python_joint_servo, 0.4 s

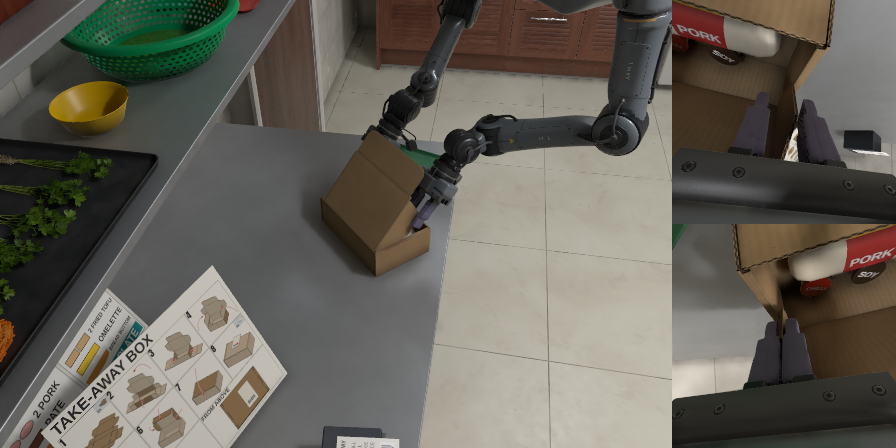R joints -8 21 -39 92 18 -37 28, 435 -142 124, 67 9 -74, -7 100 5, 6. L joints -3 12 -56 86 50 -42 26, 403 81 125, 67 9 -74, -20 98 -6, 30. Torso joints 739. Base. Camera 995 1079 1155, -27 -69 -67, -91 41 -5
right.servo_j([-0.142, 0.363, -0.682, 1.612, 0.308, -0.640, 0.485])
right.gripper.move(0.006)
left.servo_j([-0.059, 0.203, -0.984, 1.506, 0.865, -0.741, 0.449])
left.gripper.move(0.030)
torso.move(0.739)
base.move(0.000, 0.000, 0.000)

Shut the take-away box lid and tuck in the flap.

right.servo_j([-0.141, 0.362, -0.681, 1.610, 0.305, -0.641, 0.487])
right.gripper.move(0.000)
left.servo_j([-0.113, 0.263, -1.028, 1.693, 1.001, -0.815, 0.324])
